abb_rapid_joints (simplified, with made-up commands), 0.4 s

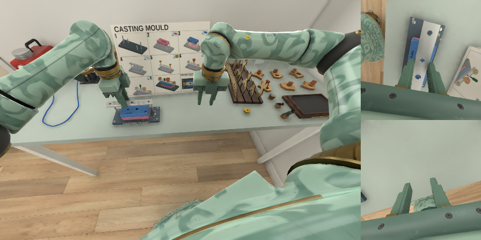R joints 108 61 -93 119 -123 109 -129, 462 -272 85, 0 0 -100, -47 -88 0, 36. L joints 97 7 -75 68 122 -125 -8, 590 17 94, 0 -1 -100, 93 -36 0, 25. Torso joints 207. Base. Camera 193 -32 430, 53 -26 -81, -43 -90 0
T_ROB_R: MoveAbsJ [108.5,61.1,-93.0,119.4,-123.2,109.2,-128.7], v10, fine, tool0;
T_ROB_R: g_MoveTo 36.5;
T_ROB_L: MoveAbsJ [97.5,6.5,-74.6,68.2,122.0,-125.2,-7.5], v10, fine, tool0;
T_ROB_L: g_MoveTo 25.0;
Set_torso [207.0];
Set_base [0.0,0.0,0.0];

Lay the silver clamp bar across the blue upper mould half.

T_ROB_L: MoveAbsJ [97.0,5.8,-74.7,68.3,121.3,-124.8,-7.5], v30, fine, tool0;
T_ROB_L: g_MoveTo 0.0;
